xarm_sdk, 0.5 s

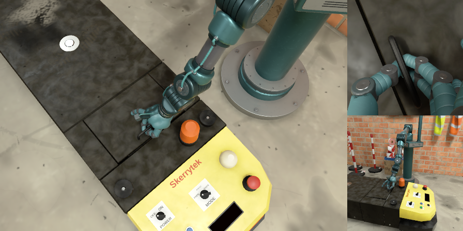R 581 456 332, 46 16 -87, 41 -91 4, 0, tips 0 -9 144, 35 78 145, 12 3 145, -12 1 143, -35 81 143. Camera 482 829 1350, 0 -40 -92, -100 -6 3
arm.set_servo_cartesian([580.7, 456.3, 332.4, 177.1, -29.0, 25.5])
arm.set_gripper_position(0)
arm.move_thumb(0.0, -8.9, 143.7)
arm.move_index(34.5, 77.6, 144.7)
arm.move_middle(11.5, 2.9, 145.2)
arm.move_ring(-11.5, 1.1, 143.2)
arm.move_little(-34.5, 80.9, 143.1)

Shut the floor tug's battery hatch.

arm.set_servo_cartesian([579.2, 457.7, 314.6, 178.1, -29.8, 24.7])
arm.move_thumb(0.0, 9.6, 132.9)
arm.move_index(34.5, 77.7, 144.6)
arm.move_middle(11.5, -6.7, 140.3)
arm.move_ring(-11.5, -5.3, 141.2)
arm.move_little(-34.5, 77.7, 144.6)
